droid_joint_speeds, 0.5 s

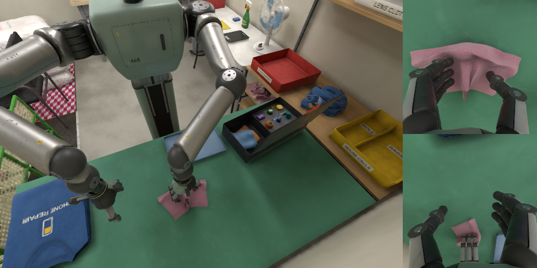R joints 101 43 -118 97 -69 5 -37, 539 -274 128, -1 0 -100, -100 0 1, 88, tips 0 -54 145, 23 51 147, 0 52 147, -23 52 147. L joints 82 1 -109 65 -69 1 65, 557 -18 32, -1 -1 -100, 1 100 -1, 62, tips 0 41 145, 23 -38 147, 0 -39 147, -23 -38 147. Torso joints 767. Base. Camera 828 -50 820, -55 21 -81, 36 93 0

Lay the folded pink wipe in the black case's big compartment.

[0.00, 0.00, 0.00, 0.00, 0.00, 0.00, 0.00, 0.30, 0.000, 0.000, 0.000, 0.000, 0.000, 0.000, 0.000, 0.000, 0.000, 0.000, 0.000, 0.000, -0.03, -0.02, -0.02, -0.04, 0.03, -0.01, -0.02, 0.51, 0.000, 0.008, 0.001, 0.000, -0.005, 0.000, 0.000, -0.005, 0.000, 0.000, -0.005, 0.000, 0.000, 0.000, 0.000, 0.000]
